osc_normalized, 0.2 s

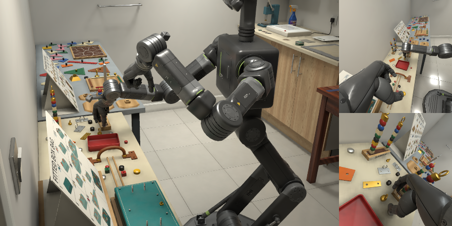R 607 -190 66, 0 0 -100, 45 -89 0, 43, tips 15 18 124, 24 76 125, 6 76 125, -10 40 66, -21 39 60. L 431 203 375, -27 -28 -92, -76 65 2, 29, tips 15 -16 124, 15 -78 125, 6 -44 74, -10 -41 66, -22 -39 59. Base. Camera 525 1438 826, -14 -90 -41, -99 15 1

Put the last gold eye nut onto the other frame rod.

[0.016, 0.013, -0.077, 0.000, 0.000, 0.000, 0.28, 0.000, 0.021, 0.006, 0.000, -0.032, 0.000, 0.000, -0.032, 0.000, 0.000, 0.000, 0.000, 0.000, 0.000, 0.000, 0.000, 0.000, 0.000, 0.000, 0.000, 0.000, 0.38, 0.000, 0.000, 0.000, 0.000, 0.000, 0.000, 0.000, 0.000, 0.000, 0.000, 0.000, 0.000, 0.000, 0.000, 0.000, 0.000, 0.000, 0.000]
